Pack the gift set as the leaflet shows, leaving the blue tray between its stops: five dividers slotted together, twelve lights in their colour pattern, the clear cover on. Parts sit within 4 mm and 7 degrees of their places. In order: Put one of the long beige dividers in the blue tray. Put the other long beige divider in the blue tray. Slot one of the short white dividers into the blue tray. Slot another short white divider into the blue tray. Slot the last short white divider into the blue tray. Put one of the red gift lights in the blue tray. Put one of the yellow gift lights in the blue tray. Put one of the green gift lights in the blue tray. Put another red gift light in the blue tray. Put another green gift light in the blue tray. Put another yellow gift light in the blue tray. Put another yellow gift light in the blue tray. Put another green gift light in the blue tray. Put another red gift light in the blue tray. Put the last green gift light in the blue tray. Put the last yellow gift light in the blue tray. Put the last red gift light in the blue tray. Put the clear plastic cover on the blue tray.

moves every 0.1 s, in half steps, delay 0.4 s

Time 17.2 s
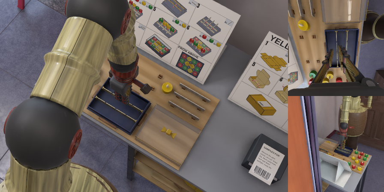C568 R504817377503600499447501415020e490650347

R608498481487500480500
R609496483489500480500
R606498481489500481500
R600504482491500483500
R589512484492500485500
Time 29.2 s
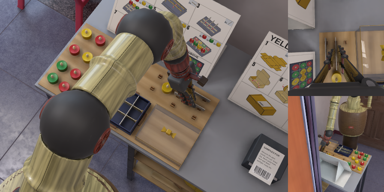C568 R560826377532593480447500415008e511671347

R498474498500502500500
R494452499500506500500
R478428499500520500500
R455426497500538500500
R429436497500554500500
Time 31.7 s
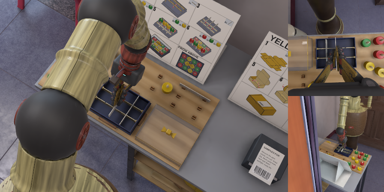C568 R497818373480593468415499553001e494661351

hold
R502496498
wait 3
R502500498
R501504496500502502500
R501508496501502504500
R500508498
R500508498
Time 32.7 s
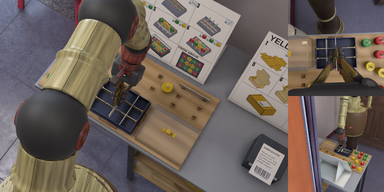C568 R497818373480593468415499553001e494661351

R500508498
R500508498
R500508498
R500508498
R500508498
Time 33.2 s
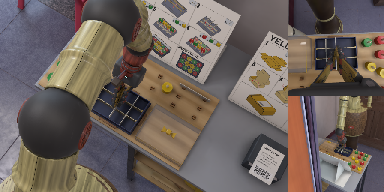C568 R497821373478592469416498553001e495663351

R500508498
R499508496
R500506498
hold
hold
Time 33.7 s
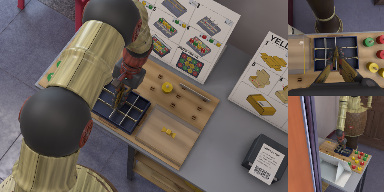C568 R497823373478592469416498553001e496665352

R500498498500500502510
R500498498500500502503
R502494498500500500514
R502476498500496500500
R506456499500490500500
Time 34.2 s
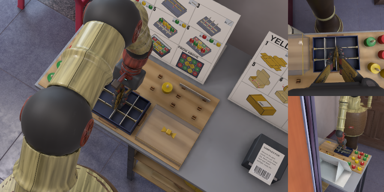C568 R497825373478592469416498553001e496667353

R527440506500476500500
R554440512500462500500
R584454517500448498500
R600474521500438498500
R607488522500432498500
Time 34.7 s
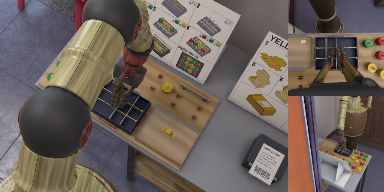C568 R498820373479592468413497550016e495664352

R606496520500432498500
R604498518502430498500
R602498516501430496500
R600496517501430496500
R602496518501430496500
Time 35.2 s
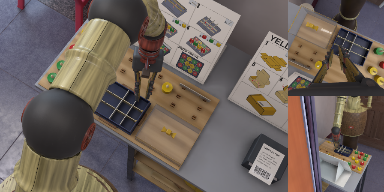C568 R520812378496593462400497504020e499660351

R606496520502430498500
R608500517502432498500
R602506516501440496500
R589512514501450496500
R558520511502464498500
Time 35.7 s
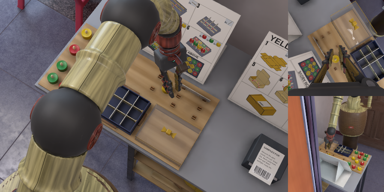C568 R549812383520593469418498442020e506663350

R531524503502476498500
R508518501
R500508498
R498500498
hold
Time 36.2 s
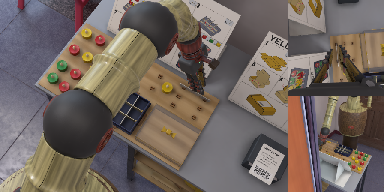C568 R567815386530593478444499417020e513666348

R498498498
hold
hold
hold
hold
R496494499
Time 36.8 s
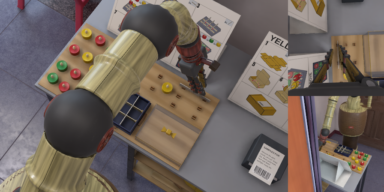C568 R568818386532593480447500415020e513669348

hold
R496496499
hold
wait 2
R489512496
R481526493
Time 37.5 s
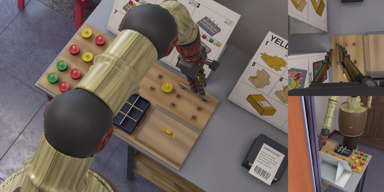C568 R568818386532593480447500415020e513668348

R481536493
R491528497502498500480
R497520496
R497508496500500500500
R498500498
R498496500
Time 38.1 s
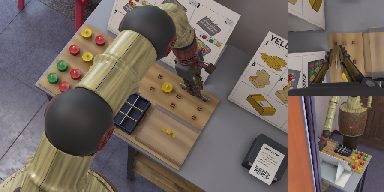C568 R565822386532593480447500415020e512672349

hold
hold
hold
hold
hold
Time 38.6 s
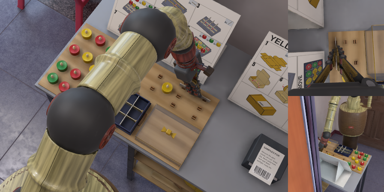C568 R565826386532593480447500415002e513674350

R498476498
R494454499500504500500
R479430497500516500500
R459426494500530500500
R432438494500542500500
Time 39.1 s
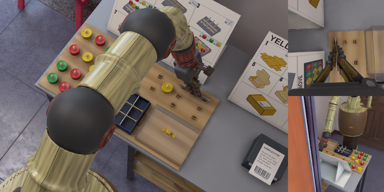C568 R565826386532593480447500415001e513674350

R408456492498552500500
R391476491498558500500
R387486489498562502500
R387494488500564502500
R389496487500566502500
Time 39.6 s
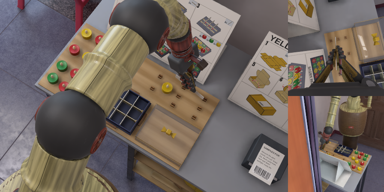C568 R556811385527593475430501429001e508663348

R388498485500568502500
R389498487500568502500
R389498487501566504500
R389498487501564504500
R388504485500562502500
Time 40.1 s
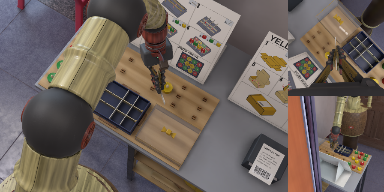C568 R529809383511593464403502474001e498659351

R393510487500560502500
R407526486500552502500
R428536491501542504500
R456538491501528504500
R481532497500518502500
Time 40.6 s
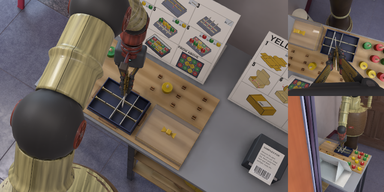C568 R501809380491593464404501528001e490656352

R497520496
R499510496
R502502498
Re498510498
hold
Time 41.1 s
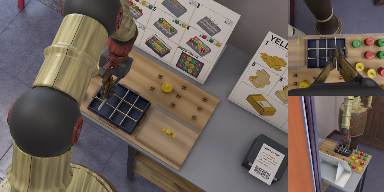C568 R488818378480593468415501553001e487661354

hold
hold
hold
hold
R504498497
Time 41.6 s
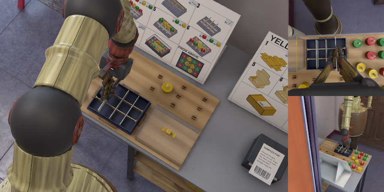C568 R488819378481593468415500553001e487662354

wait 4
R502500500503502504500
R502506500503502506500
R502510500
R500510498501500504500
R500510498
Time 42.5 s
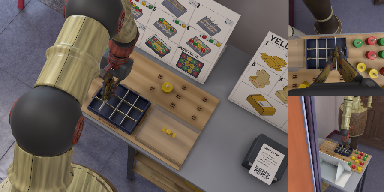C568 R488819378481593468415500553001e488662354

R500510498
R500510498
R500508498
R500510498
R500510498
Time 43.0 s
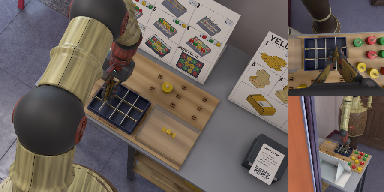C568 R489822379477592469415497553001e490665354

hold
hold
hold
hold
R502498498500500500510
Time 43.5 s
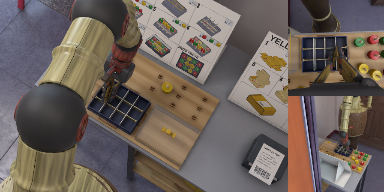C568 R488825379477592469415497553001e490668355

R502498498500500500503
R500488498502500498514
R500468498
R489452508505500495500
R471446523511500492500
R448454541517500489500
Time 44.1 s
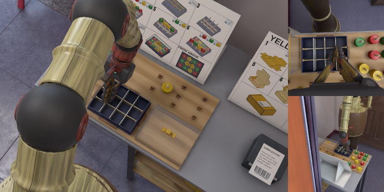C568 R489825379477592469416497553001e490668355

R430468558522500484500
R418484568523500482500
R414492570525500482500
R420496567526500484500
R430498560522500486500
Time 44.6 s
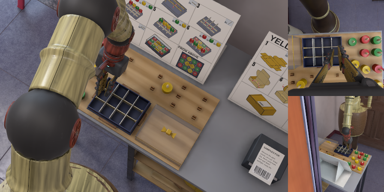C568 R483816383482595476415497553018e483657352

R448502545517500489500
R470508527511500494500
R487512510
R498510500
R502504500
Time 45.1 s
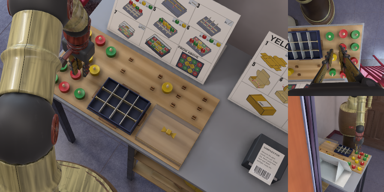C568 R462814401498600497415500553020e461654353

hold
hold
hold
R501510496
R501524496
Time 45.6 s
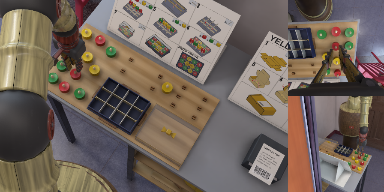C568 R459817404500600500415500553020e460656354

R501530494
R500522498500500500487
R500512498
R502506498
R502500498502500500500
hold
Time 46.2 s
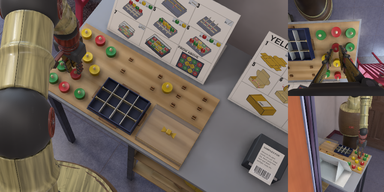C568 R459821404500600500415500553020e460659355

hold
R502496498
R502496498500500500497
R502496498500500500497
R502496498500500500497
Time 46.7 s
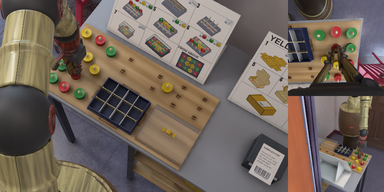C568 R459824404500600500415500553009e460661356

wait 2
R502476498
R504456497
R519438493
R540438482
R569450475
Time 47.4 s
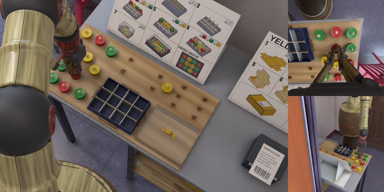C568 R459823404500600500415500553009e460661356

R590468468
R601486462
R601496462
R587510464
R568520471
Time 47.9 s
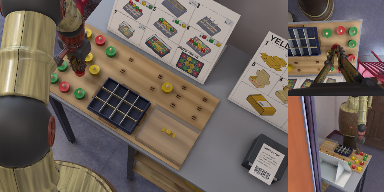C568 R466811401500600501415500553009e464650350

R540524482
R519522491
R504516497
R500508498
hold
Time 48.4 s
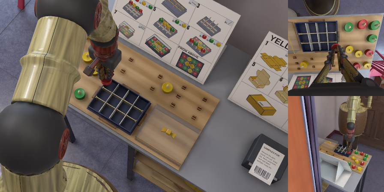C568 R488812393499600500415499553009e479649347

hold
hold
R502498498
R502502498
R501506496
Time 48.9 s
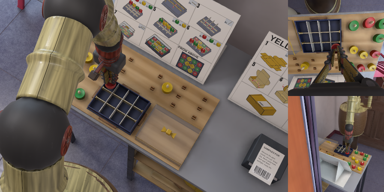C568 R490816392500600500415500553009e480652348

R501508496500502500500
R501508496
R501508496
R501508496
R502508498
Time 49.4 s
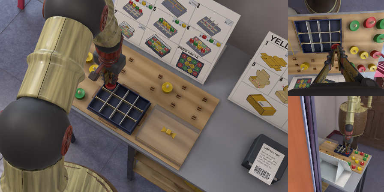C568 R491817392500600500415500553009e480653349

R500506498
R500506498
R500508498
R502508498
R502508498
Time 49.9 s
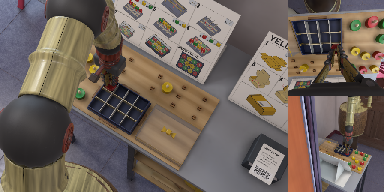C568 R491820392500600500416500554009e481655350

hold
hold
hold
R502498498500500500506
hold
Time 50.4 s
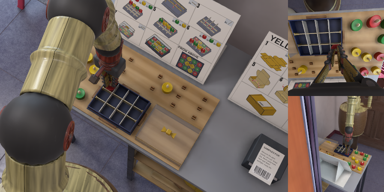C568 R491823392500600500416500554009e481657351

hold
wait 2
R500496498
R500484498500500502505
R500466498
R488454514
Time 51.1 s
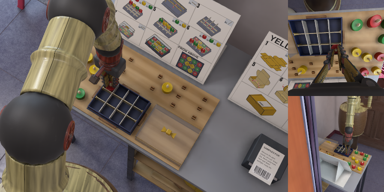C568 R491823392500600500416500554015e481658351

R467456534
R446468555
R436484569500498500500
R441500562
R460510543
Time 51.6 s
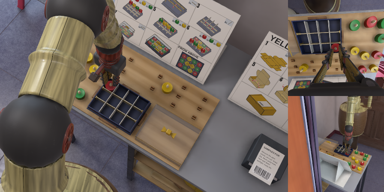C568 R490818393499600500416499554020e480654349

R480512517
R496508503
R502502498
hold
hold
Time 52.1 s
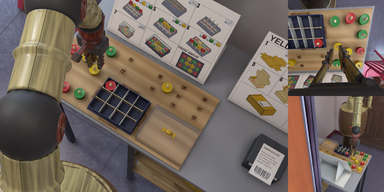C568 R476815407500600500415500553020e471656354

R500512500
R500526500
R502532498
R502522498502500500487
R501512496
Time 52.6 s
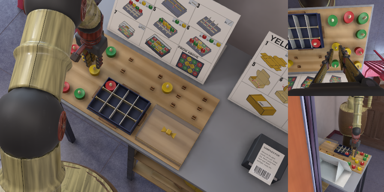C568 R476817408500600500415500553020e470657355

R502504498
R502498498500500500500
hold
hold
hold
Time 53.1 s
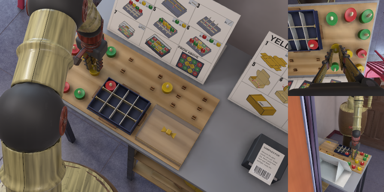C568 R476823408500600500415500553020e471662357

R502498498500500500497
R502498498500500500497
hold
hold
R502478498
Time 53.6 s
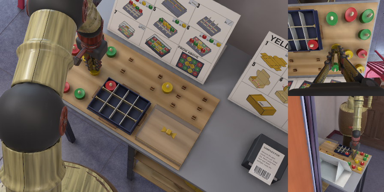C568 R476824408500600500415500553009e471663357

R503458495
R514438488
R528438471
R551448453
R567468437
R578486429
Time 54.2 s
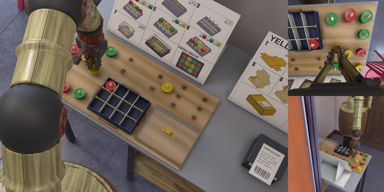C568 R476820408500600500415500553009e471660356

R578496429
R567510439
R551520449
R530526471
R512522488
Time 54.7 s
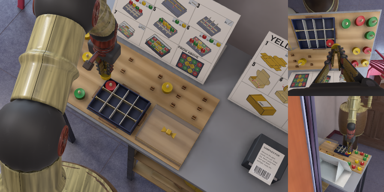C568 R488810396499600501415499553009e479649348

R501514496
R500506498
R500500498
hold
hold
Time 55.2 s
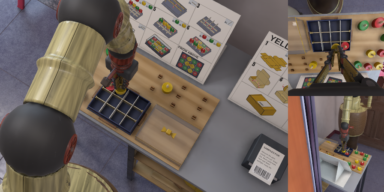C568 R500815386499600500415499553009e487651345

hold
R500502498
R500506498
R502508498
R502508498
R502508498
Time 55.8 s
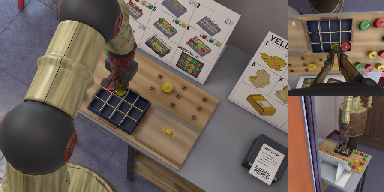C568 R500816386500600500415500553009e487652346

R499508496
R500506498
R499508496
R500508498
R500508498
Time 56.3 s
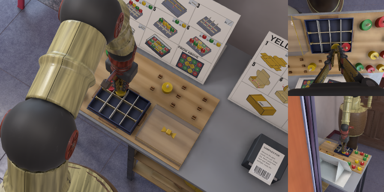C568 R500819386500600500415500553009e487654347

R502506500
R502506498
R500504498
hold
hold
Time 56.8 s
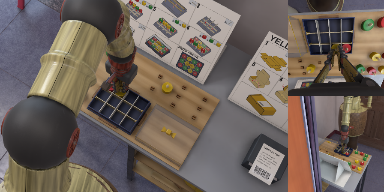C568 R500822386500600500415500553009e487656348

hold
R500498498500500500507
hold
hold
hold
hold
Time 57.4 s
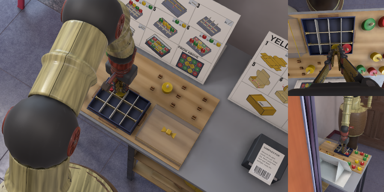C568 R500823386500600500415500553009e488657348

hold
R501488496500500500505
R499472496
R488458498
R467454499
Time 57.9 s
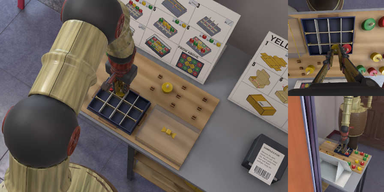C568 R499823387500600500415500553016e488657349

R439464496
R414480493
R396492492500500500500
R392496495
R400498496
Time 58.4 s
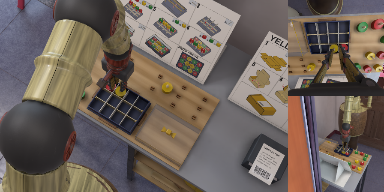C568 R495816386500600500415500553021e485652346

R416500495
R438504494
R465510495
R485512496
R498508498
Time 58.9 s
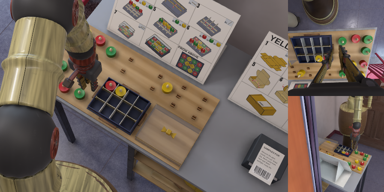C568 R470815385501600500415501553021e469648347

R500502500
R502500498
hold
hold
hold
